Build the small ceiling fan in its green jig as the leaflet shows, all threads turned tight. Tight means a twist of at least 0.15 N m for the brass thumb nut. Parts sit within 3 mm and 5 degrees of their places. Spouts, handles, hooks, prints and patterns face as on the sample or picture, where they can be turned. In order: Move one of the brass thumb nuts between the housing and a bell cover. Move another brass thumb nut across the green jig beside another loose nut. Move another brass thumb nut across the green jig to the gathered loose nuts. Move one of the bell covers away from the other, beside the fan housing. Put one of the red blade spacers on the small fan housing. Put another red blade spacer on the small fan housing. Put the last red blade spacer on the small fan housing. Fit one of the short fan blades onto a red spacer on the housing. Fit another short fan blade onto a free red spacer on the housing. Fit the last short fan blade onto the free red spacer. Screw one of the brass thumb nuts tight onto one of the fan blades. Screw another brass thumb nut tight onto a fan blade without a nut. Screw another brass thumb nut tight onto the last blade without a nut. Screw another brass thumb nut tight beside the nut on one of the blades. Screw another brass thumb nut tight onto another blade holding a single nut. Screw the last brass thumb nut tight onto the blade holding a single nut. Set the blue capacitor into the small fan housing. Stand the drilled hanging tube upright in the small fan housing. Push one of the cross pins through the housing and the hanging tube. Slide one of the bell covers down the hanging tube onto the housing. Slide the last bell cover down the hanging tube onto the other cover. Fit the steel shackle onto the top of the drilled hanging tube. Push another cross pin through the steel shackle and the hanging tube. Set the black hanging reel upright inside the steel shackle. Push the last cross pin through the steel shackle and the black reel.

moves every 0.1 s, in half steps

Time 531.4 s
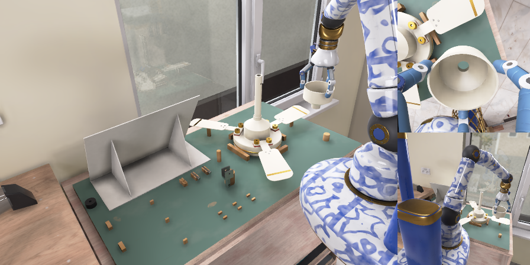C531 R601615510497600505594505466101t500441647i550528647m449528647e594520434

R427426495505494504500
R427426495505492504500
R425426494503492503500
R425428494503492503500m515491499
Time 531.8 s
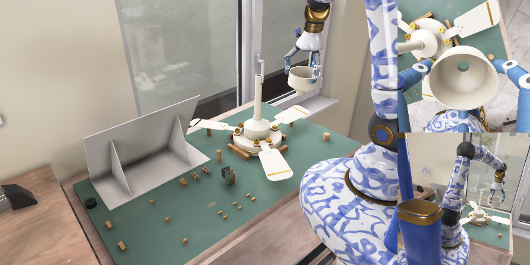C531 R585599509494599508595508471101t500441647i550527647m449528647e594517426

R422428496505492504500
R425430494505494504500
R424430496503494503500
R424434496504492501500
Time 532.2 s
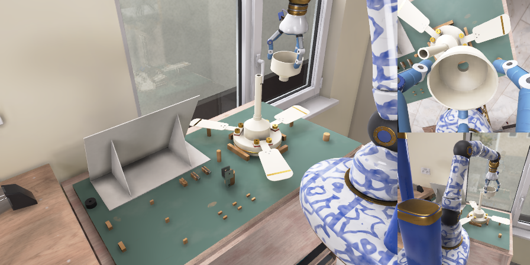C531 R569584508492599511597511476101t500440647i550527647m449528647e592516422

R426442497506492502500
R431452497505494504500
R437466497505494504500
R444488500505492504500
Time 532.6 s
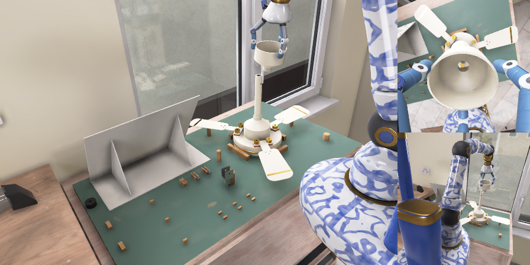C531 R555575507490598515597513482101t500440647i550527647m449528647e589517422

R455504500506492502500
R472514500
R491518501
R500514500
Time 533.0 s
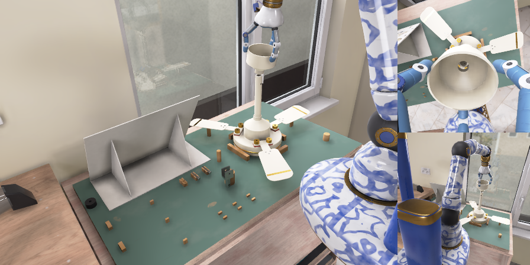C531 R549578507489598516598514485101t500440647i550527647m449528647e588517422

hold
hold
Ri484490499m514491500
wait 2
R502500501
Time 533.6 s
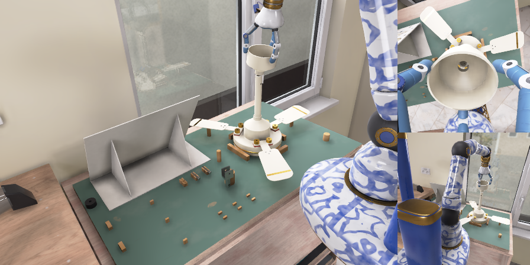C531 R550579507488598516598514485101t500440647i550527647m449528647e588517422

R501504503499500502500
R501506503
R499508502
R500506500
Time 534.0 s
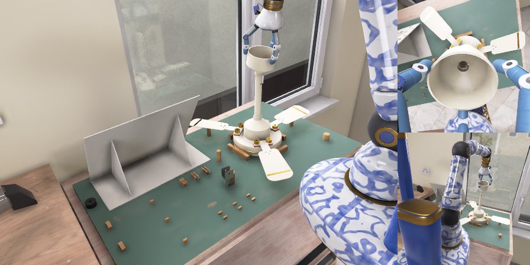C531 R550580508488598516598515485101t500440647i550527647m449528647e588517423

R497504501
R497504503498500499500
R496504505497500497500
R495506507495500496500
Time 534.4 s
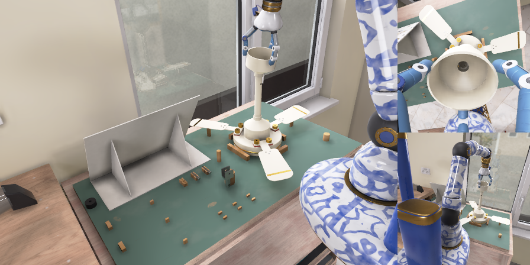C531 R549581508489598514598513484101t500440647i550527647m449528647e586518424

R495506507491500495500
R495506509490500494500
R495508509490500492500
R495508509490500492500
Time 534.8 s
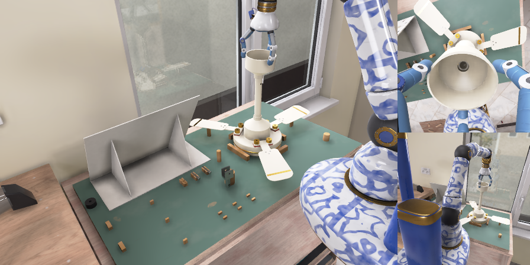C531 R548583510494600507598507484101t500440647i550527647m449528647e582521429

R495508507490500492500
R495506507491500495500
hold
hold
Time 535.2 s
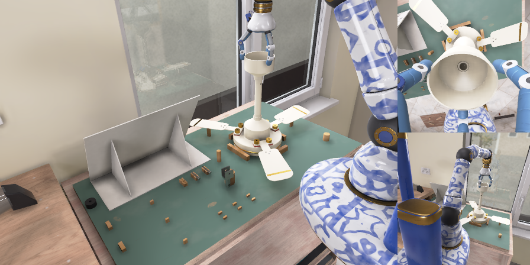C531 R547584511498600502599503483101t500440647i550527647m449528647e579524434

hold
R500500500
hold
R500512500
R500528500
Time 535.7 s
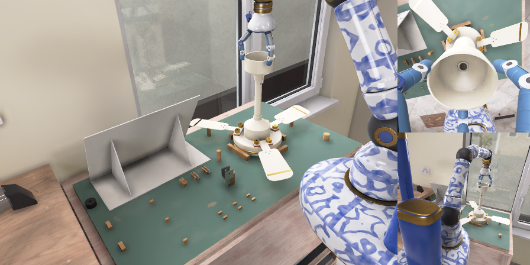C531 R547585511497600502599503483101t500440647i550527647m449528647e579524434

R500542500
R500546500
R500548500
R500548500i485489499m514490500
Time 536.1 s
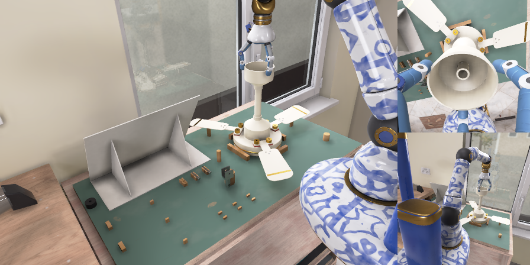C531 R547595511497600502599503483101t500440647i550527647m449528647e578524434

R500548500498500499500
R500548500
R500550500
R501548498
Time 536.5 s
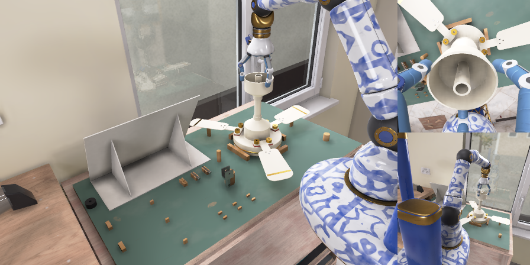C531 R547605511498600501599502483101t500440647i550526647m449527647e577526436

R500548500
R500548500
R500548500501500498500
R500542500
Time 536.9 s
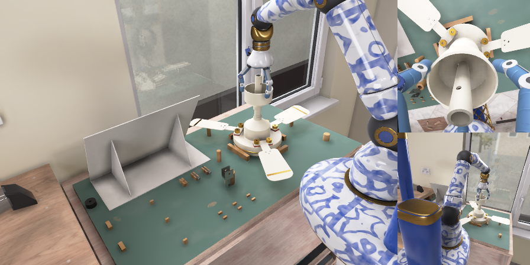C531 R547615511498600501599502483101t500440647i550526647m449527647e575528438

R500536500
R500528500
R502514501
R500504500
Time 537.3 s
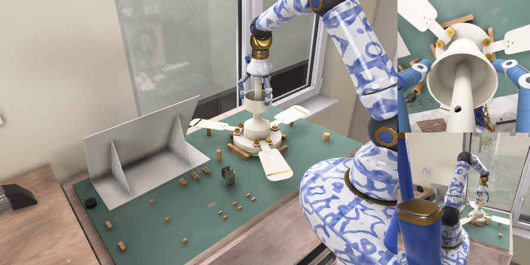C531 R547622511499600501599501484101t500440647i550526647m449527647e573529439

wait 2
Rt500510501i487492500m511492500
Rt500504500i495497500m505496500
Rt500499500i501500500m499500500
Ri501501500m499501500
Rt500499500i501501500m499501500
Rt500498500i502501500m498501500
Rt500495500i504502500m496502500
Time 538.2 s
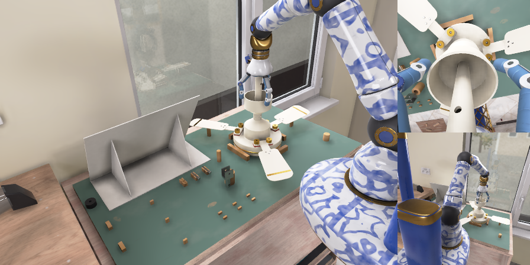C531 R547622511499600502599502484105t500438647i552528647m447528647e573529439

Ri505504500m495504500
Ri504504500m497503500
Rt500499500m499503500
Rt500501500i501502500
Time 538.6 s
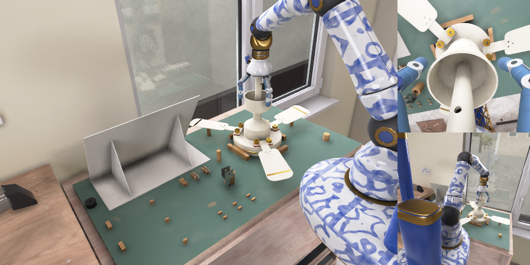C531 R547622511499600502599502484116t500433647i557532647m443532647e573529439

hold
hold
Rm499500499
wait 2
R500480500
R500458500
R500436500
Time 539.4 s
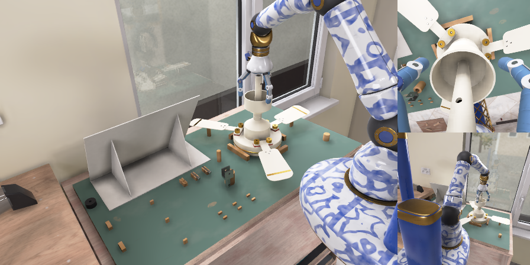C531 R547618511499600502599502484116t500434647i557533647m443533646e574528438

R500420500
R500406500
R498402499500498500500t500503500i498499500m503498500
R491426490500492500500t500505500i496498500m505497500
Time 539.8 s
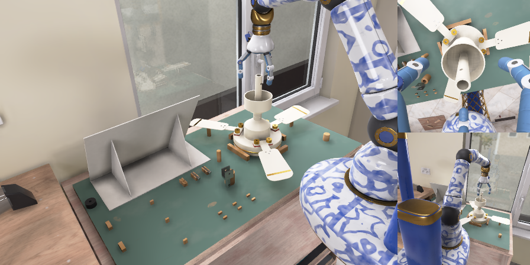C531 R547599511498600502599502484115t500435647i557532647m443533646e577525435

R484460481500484500500m505497500
R477480472502480501500t500503500i496498500m505497500
R471488463502478501500t500504500i496498500m505497500
R469496458502478501500t500507500i496498500m505497500
